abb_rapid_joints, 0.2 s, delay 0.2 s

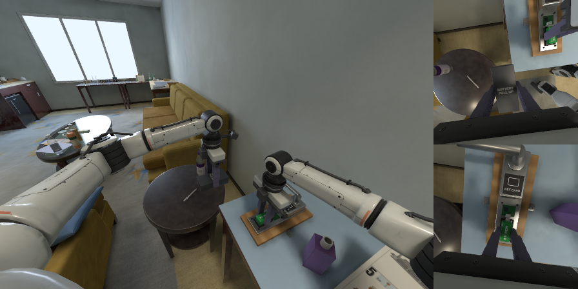R joints 78 0 -89 58 79 -85 99, 526 25 55, 0 0 -100, -65 -76 0, 29. L joints 78 39 -73 80 79 -98 -2, 543 252 138, 0 0 -100, -64 -76 0, 55. Torso joints 382. Base. Camera 151 40 575, 77 38 -52, 44 -90 0
T_ROB_R: MoveAbsJ [78.3,-0.4,-88.8,57.8,79.3,-84.8,99.0], vmax, fine, tool0;
T_ROB_R: g_MoveTo 28.7;
T_ROB_L: MoveAbsJ [78.1,39.2,-73.0,79.9,79.4,-97.6,-1.5], vmax, fine, tool0;
T_ROB_L: g_MoveTo 55.1;
Set_torso [382.2];
Set_base [0.0,0.0,0.0];

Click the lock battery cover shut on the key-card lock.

T_ROB_R: MoveAbsJ [78.7,-0.3,-88.6,58.2,79.4,-85.3,99.2], vmax, fine, tool0;
T_ROB_R: g_MoveTo 44.1;
T_ROB_L: g_MoveTo 45.2;
